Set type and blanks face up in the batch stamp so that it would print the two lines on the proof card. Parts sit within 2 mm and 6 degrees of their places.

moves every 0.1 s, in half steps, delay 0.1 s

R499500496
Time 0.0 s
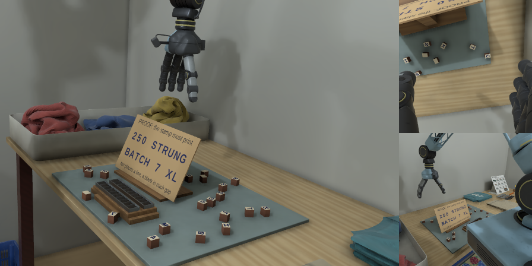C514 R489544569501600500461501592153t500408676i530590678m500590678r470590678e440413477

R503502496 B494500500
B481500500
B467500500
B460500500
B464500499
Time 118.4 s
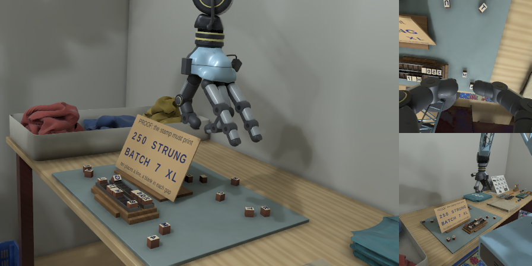C514 R504549472500600499570500428021t500477658i530625656m500521660r470624657e419409466

R491462573487414506500
R490474577485412504500
R491484575486412502500
R489488571486410500500
R484492564486412498500
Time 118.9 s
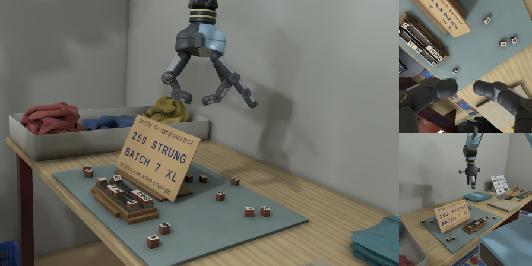C514 R500539491502599487600498498021t500477658i530625656m500521660r470624657e411405469

R477494561487412494500
R468496554489412492500
R459498544491412491500
R449506529492412489500
R445514518494412487500
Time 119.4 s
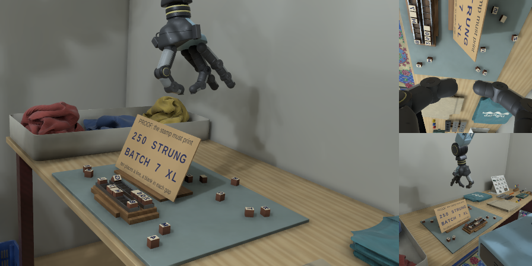C514 R493536507521596484568497573021t500477658i530625656m500521660r470624657e400400468

R444524508498412488500
R447530500500414490500
R460528494499428492500
R473524492501440494500
R483520481501448496500
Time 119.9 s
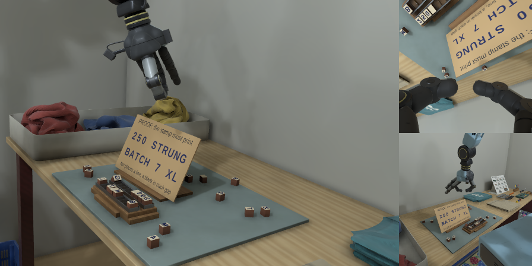C514 R479541510538592504496498600021t500477658i530625656m500521660r470624657e388394458

R497516455501460496500
R508512447500474498500
R511510451500484500500
R522508437500492500500
R520504434502492500500
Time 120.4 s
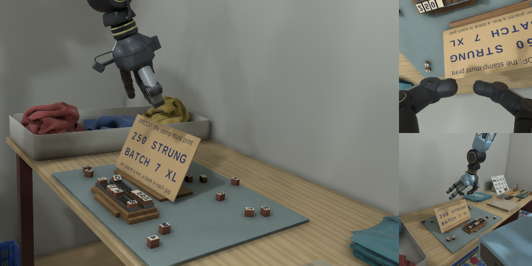C514 R474545508539590517464499593021t500477658i530625656m500521660r470624657e389393450

R520502434504494501500
R523502425504498501500
R524502421504498501500
R524502419504496501500
R526504421502496500500
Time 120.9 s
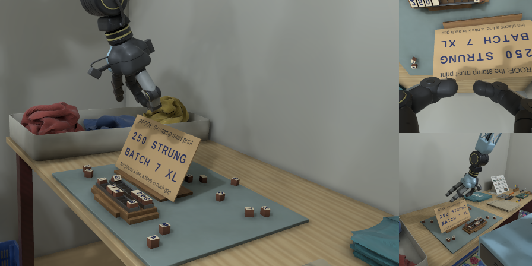C514 R471548510537589525448498585021t500477658i530625656m500521660r470624657e393394442

R524506423502496500500
R522510422502496502500
R519512426504494503500
R515514440504492501500
R506512458502488500500
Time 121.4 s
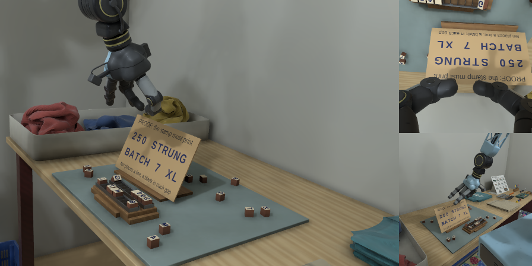C514 R469550508533588533434497575021t500477658i530625656m500521660r470624657e400397428

R501512470502486500500
R503512468502486500500
R502514476502484500500
R496514485502482500500
R494514489504480503500
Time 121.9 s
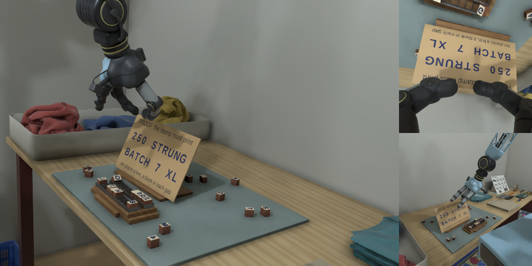C514 R466553508528587540422496562021t500477658i530625656m500521660r470624657e407402416

R489518494504472503500
R486524496506464501500
R484528500506460499500e552530506
R485528494506460499500e554532506
R485528494506460501500e556538504
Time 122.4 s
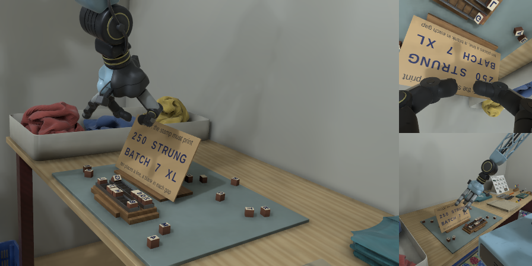C514 R463558508516585550407496538021t500477658i530625656m500521660r470624657e418416395

R487528494508462501500e560544505
R491528495508464501500e561546511
R491530495506464503500e564546518
R491530495504464503500
R493532495506464503500
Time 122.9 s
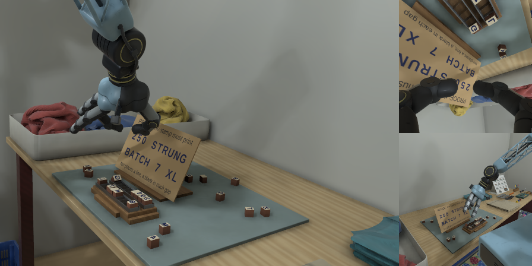C514 R458565508497582557400495503021t500477658i530625656m500521660r470624657e431441372

R493534495506462503500
R495538495506462503500
R495538495504464503500
R493538495504464503500
R495546495504458503500
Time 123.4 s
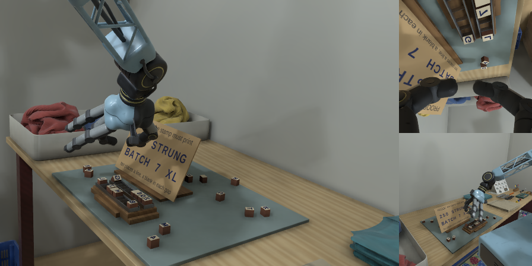C514 R455573507476579557405494468021t500477658i530625656m500521660r470624657e441469361

R499556496505454505500
R502556498503458505500
R502546498501468504500e569558569
R502530498500480502500e552540556
hold
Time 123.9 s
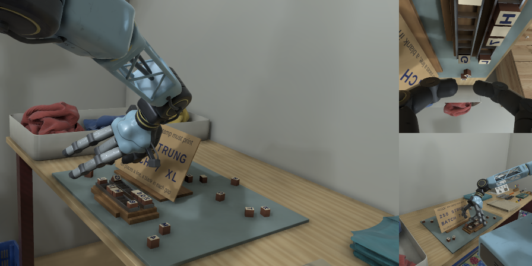C514 R453585506454575547424494436021t500477658i530625656m500521660r470624657e452494363

R504504499
hold
hold
hold
hold
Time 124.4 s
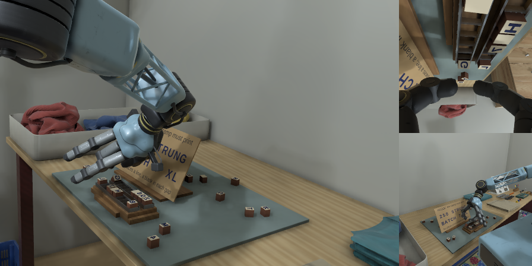C514 R453587506452575546426493433021t500477658i530625656m500521660r470624657e453498364

R505502497
hold
hold
hold
R507516495e534500546
R509532491e531528535
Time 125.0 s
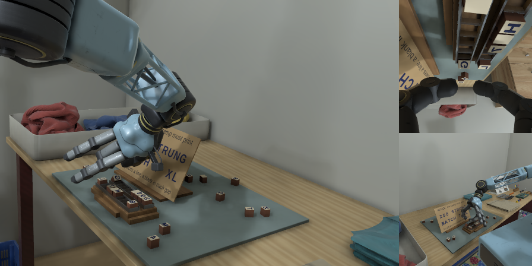C514 R453587506452575546426493433021t500477658i530625656m500521660r470624657e453498364

R509536491e533524539
R505532497
R500524502
R497516504
R500510502
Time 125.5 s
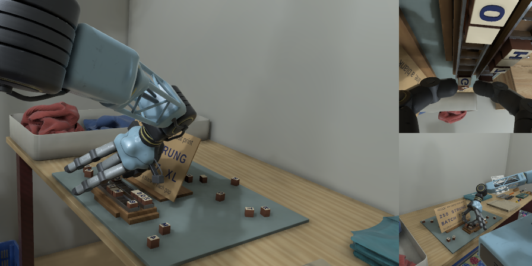C514 R454594505452575546426493433021t500477658i530625656m500521660r470624657e453508362

R500506500
hold
hold
Rt500502500m500498500
Rt500505500m500495500
Rm500495500
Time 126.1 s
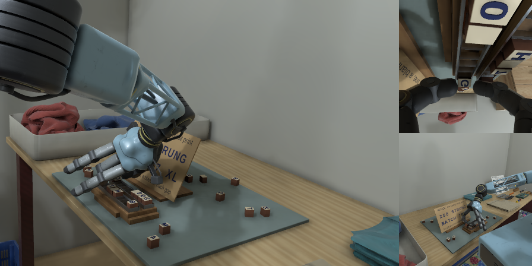C514 R453595506452575546426493433021t500477658i530625656m500521660r470624657e453508363

Rt500504500m500495500
Rt500503500m500496500
Rt500500499i500499501m500498498r500499501
R502504498i500496504m500497498r500495505
Rt500502498i500494505m500495497r500493506
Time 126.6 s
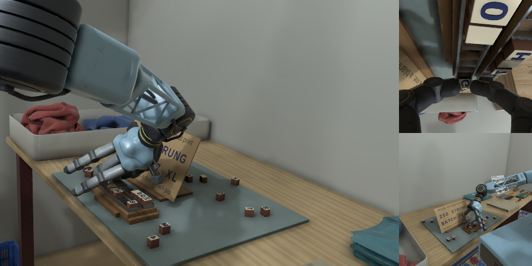C514 R453594506452575546426493433013t500480658i530625657m500516661r470624657e453508363

Ri500493506r500493506
Rt500503499i500492506r500495504
Ri500493505r500494504
Ri500492505m500496499
R505500497i500494504r500496503
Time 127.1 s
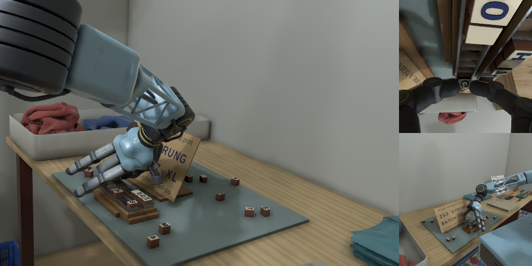C514 R453595506452575546426493433013t500480658i530615665m500516660r470616665e453508363

R505496495r500496503
R505492497
R504488499
R504486499
R503486496
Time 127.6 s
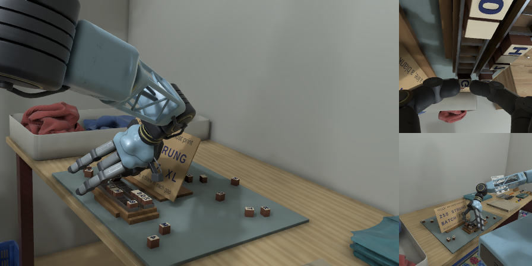C514 R454592505452575546426493433013t500480658i530609668m500516661r470610669e453507363

R502490498
R502496498
R504500499
hold
hold
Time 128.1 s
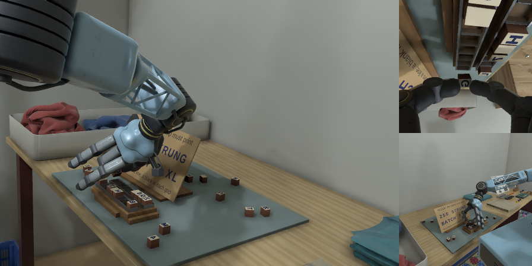C514 R454590505452575546426493433013t500480658i530609669m500516661r470609669e452505362

hold
R500496498493500495500
R500488500484500487500e543410575
R500484502475500480500e549398594
R500486502467500477500e554402611
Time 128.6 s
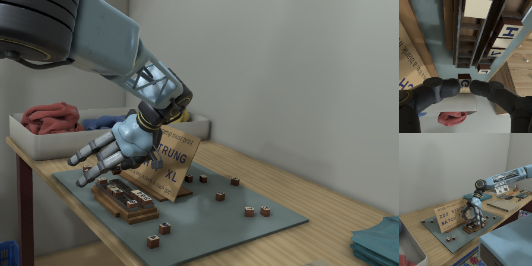C514 R453588506457581540425493434013t500480658i530609669m500516661r470609669e453499365

R499486504463500474500e555382634
R497488506461500474500e553362660
R495494507459500474500e549362683
R495502509459500474500e543374699
R497508508465500477500
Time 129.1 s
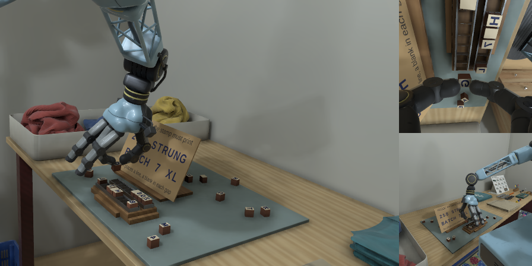C514 R453585507478597509423488437013t500480658i530609669m500516661r470609669e459473385

R497510506472500482500
R500510500479500489500
R502512500487500492500
R502512500
R502510498498500500500
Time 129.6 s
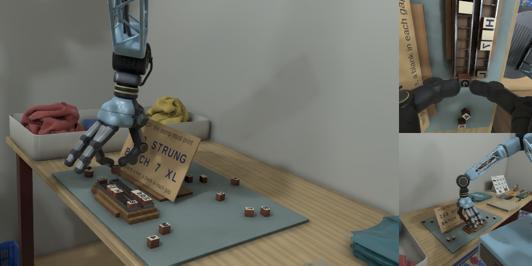C514 R452587508492599489421487440013t500480658i530609669m500516661r470609669e462457408

R503508496
hold
hold
hold
R504504499500500500500
R505504497502500498500
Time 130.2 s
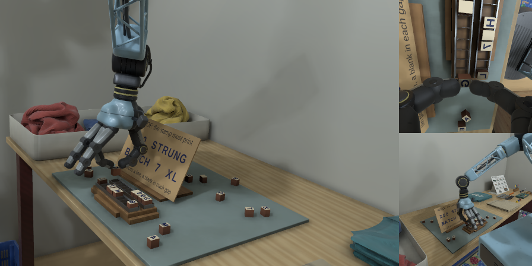C514 R452588508491599489421486440013t500480658i530609669m500516661r470609669e462458409

R505506497
R505508497
R504512499
R502514498
R503512496
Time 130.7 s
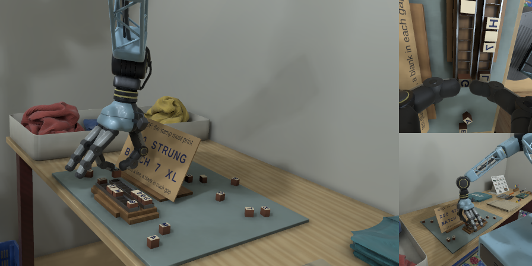C514 R453590508492599490421488440013t500480658i530609669m500516661r470609669e463458409

hold
R502504498
hold
hold
R503502496502500498500m500495497
R501504496505500493500e513496559
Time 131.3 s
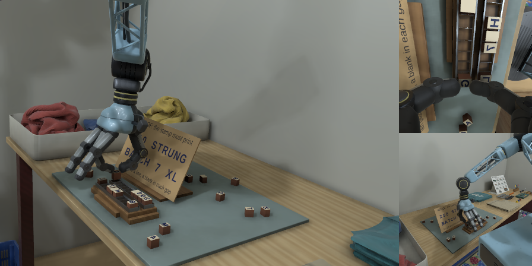C514 R452591508492599490421488440013t500480658i530609669m500516661r470609669e463459410

R501506496507500491500
R501508496
R502508498502500498500
R502510498
R503512496
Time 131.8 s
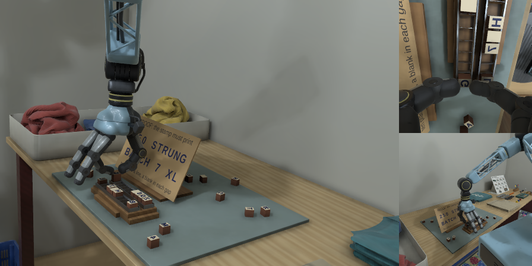C514 R452592508497600494421494440013t500480658i530609669m500516661r470609669e462458408

R503512496
R502510498
hold
R502504498
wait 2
Rt500501500m500497499
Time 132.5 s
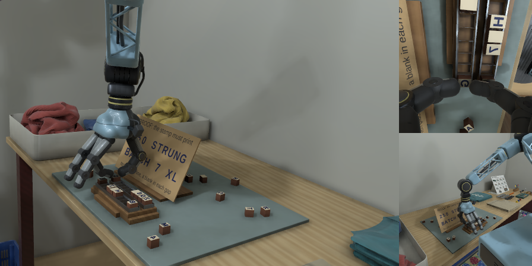C514 R452594508498600494421494440013t500480658i530609669m500516660r470609669e463459409

R505500497t500501500m500499500
R505496497t500499500m500501500
R502490498500502500500
R504474499500508500500t500498500m500502500
R510454498498516500500t500496500i500507495m500505500r500507495
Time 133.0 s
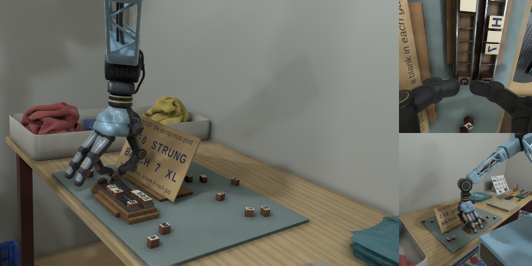C514 R452593508498600494420494440013t500480658i530609669m500516661r470609669e462458409

R518424499498530500500t500498500i500511492r500511492e485448558
R527404506496546499500i500511492r500512491e477436559
R544400517494560501500i500508494r500509493e481438576
R564408532494568501500i500506495e492448596
R585430543492574501500r500503497e507468612
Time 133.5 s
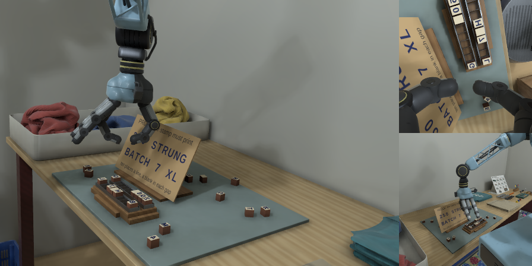C514 R459569510496600492403494476021t500477658i530621660m500521661r470622659e454444407

R600452545491580503500i500503498e522488623
R613472543491582503500e532506624
R620484538491580503500r500504497e536518623
R618506538493578505500e540534621
R613528539495576505500r500502498e544548622
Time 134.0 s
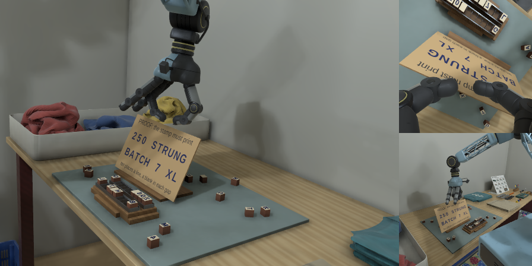C514 R487559522487599491413493548021t500477658i530625657m500521661r470623658e456443420

R597558541495570503500r500501499e547560618
R577584540495562503500e546568614
R553604538498550502500e540572607
R538608532498536502500e532570598
R521594523500518500500e523558586
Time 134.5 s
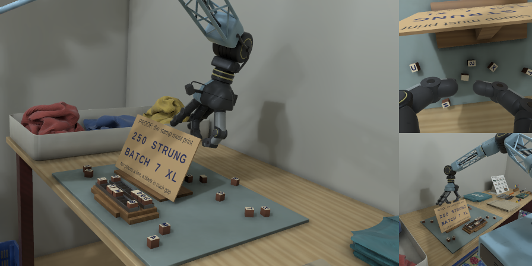C514 R507577533478597497454492588021t500477658i530625657m500521661r470625657e468460436

R514576516e515542575
R507556509e508528568
R505540507e505520563
R504522503
R500510498
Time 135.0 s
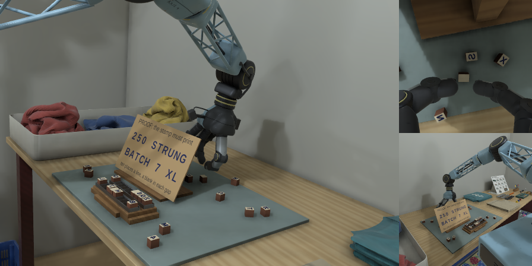C514 R510593537478597498458492590021t500477658i530625657m500521661r470625657e473473443

hold
hold
R502514498
R504526499
R504532501
